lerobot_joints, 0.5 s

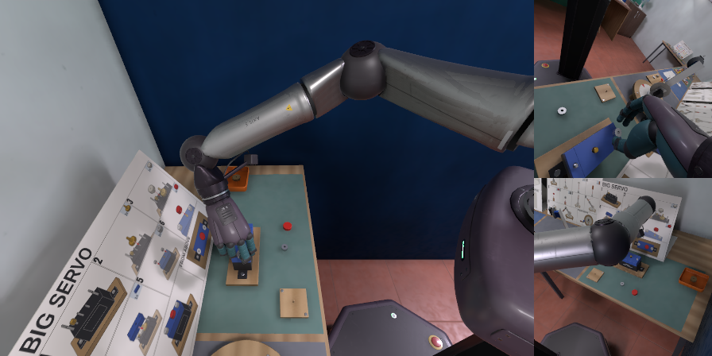R joints 15 92 67 65 134 -83 62, 501 187 106, 0 0 -100, -93 37 1, 26, tips 16 26 124, 24 67 125, 7 67 125, -10 40 66, -22 39 59. Torso joints 791. Base. Camera 257 384 616, 46 -57 -69, -79 -61 -3
{"j1.pos": 14.7, "j2.pos": 91.8, "j3.pos": 66.6, "j4.pos": 65.2, "j5.pos": 133.7, "j6.pos": -83.3, "j7.pos": 61.7, "grip.pos": 27, "thumb_x.pos": 15.6, "thumb_y.pos": 26.2, "thumb_z.pos": 124.2, "index_x.pos": 23.9, "index_y.pos": 67.2, "index_z.pos": 125.0, "middle_x.pos": 6.8, "middle_y.pos": 67.1, "middle_z.pos": 125.0, "ring_x.pos": -10.2, "ring_y.pos": 40.0, "ring_z.pos": 65.8, "little_x.pos": -21.9, "little_y.pos": 39.3, "little_z.pos": 59.0, "t1.pos": 790.7, "forward.pos": 0.0, "left.pos": 0.0, "turn_left.pos": 0.0}

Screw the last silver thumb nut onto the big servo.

{"j1.pos": 11.7, "j2.pos": 86.1, "j3.pos": 60.9, "j4.pos": 77.3, "j5.pos": 114.7, "j6.pos": -97.6, "j7.pos": 19.7, "grip.pos": 27, "thumb_x.pos": 15.4, "thumb_y.pos": 26.3, "thumb_z.pos": 124.2, "index_x.pos": 23.9, "index_y.pos": 67.1, "index_z.pos": 125.0, "middle_x.pos": 6.5, "middle_y.pos": 67.7, "middle_z.pos": 124.5, "ring_x.pos": -10.3, "ring_y.pos": 39.8, "ring_z.pos": 65.0, "little_x.pos": -21.7, "little_y.pos": 39.3, "little_z.pos": 59.2, "t1.pos": 790.7, "forward.pos": -0.1, "left.pos": -0.1, "turn_left.pos": 0.0}
